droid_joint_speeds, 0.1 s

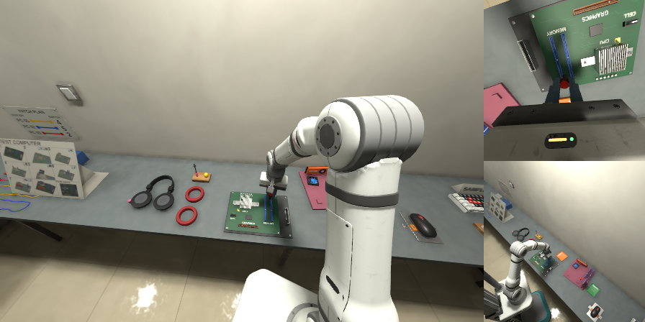R joints -31 27 116 -1 36 -158, 459 243 112, 1 0 -100, -18 98 0, 17. Torso joints 518. Head 24 43. Camera -1 184 735, 67 30 -68, 41 -91 0

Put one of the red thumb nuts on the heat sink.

[-0.28, 0.16, -0.07, 0.06, -0.09, -0.39, 1.00, 0.000, 0.00, 0.00]
